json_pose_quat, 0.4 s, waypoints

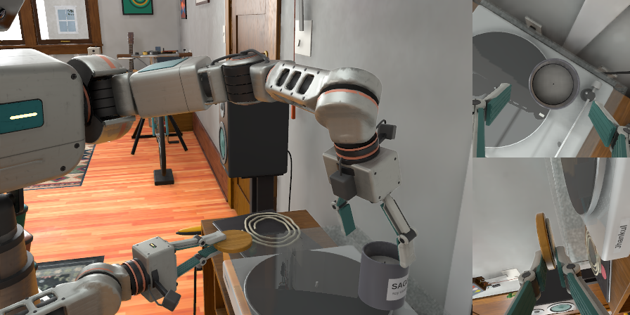R 426 314 149, 12 99 0, 0 0 -100, 15. L 742 378 243, 9 33 -94, 96 -27 0, 112. Camera 1008 -253 601, -65 70 -31, 74 68 -1
{"right": {"position": [0.426, 0.314, 0.149], "rotation": [0.705, -0.706, 0.044, -0.044], "gripper": 0.015}, "left": {"position": [0.742, 0.378, 0.243], "rotation": [0.107, -0.784, -0.596, -0.137], "gripper": 0.112}}

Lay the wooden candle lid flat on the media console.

{"right": {"position": [0.341, 0.389, 0.154], "rotation": [0.707, -0.707, 0.019, -0.017], "gripper": 0.001}}
